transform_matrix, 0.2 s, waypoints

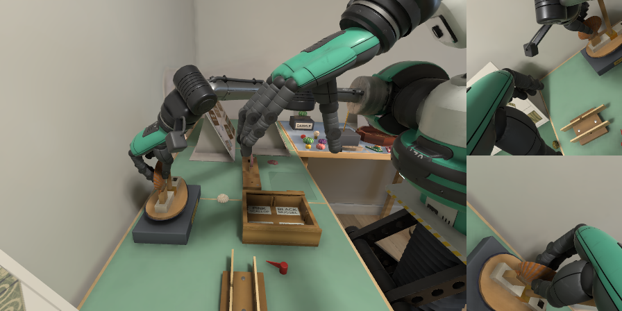R 683 0 162, -2 -35 -94, 100 3 -3, 4, tips 15 35 125, 24 54 126, 6 54 125, -10 42 57, -21 41 52. L 439 150 302, 0 0 -100, -100 0 0, 96, tips 15 12 123, 21 -106 124, 4 -106 125, -13 -107 122, -28 -104 102. Camera 510 427 406, 2 -91 -41, -100 -3 3
right matrix: -0.044 0.999 -0.020 0.683 0.936 0.035 -0.350 0.000 -0.348 -0.034 -0.937 0.162; gripper: 0.004; thumb: 0.015 0.035 0.125; index: 0.024 0.054 0.126; middle: 0.006 0.054 0.125; ring: -0.010 0.042 0.057; little: -0.021 0.041 0.052
left matrix: 0.001 -1.000 -0.001 0.439 -1.000 -0.001 0.000 0.150 0.000 0.001 -1.000 0.302; gripper: 0.096; thumb: 0.015 0.012 0.123; index: 0.021 -0.106 0.124; middle: 0.004 -0.106 0.125; ring: -0.013 -0.107 0.122; little: -0.028 -0.104 0.102

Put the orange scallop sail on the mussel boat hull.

right matrix: -0.045 0.999 -0.019 0.683 0.936 0.036 -0.350 0.001 -0.349 -0.033 -0.937 0.156; gripper: 0.000; thumb: 0.016 0.043 0.122; index: 0.023 0.049 0.124; middle: 0.006 0.051 0.123
left matrix: 0.000 -1.000 0.000 0.439 -1.000 0.000 0.000 0.150 0.000 0.000 -1.000 0.303
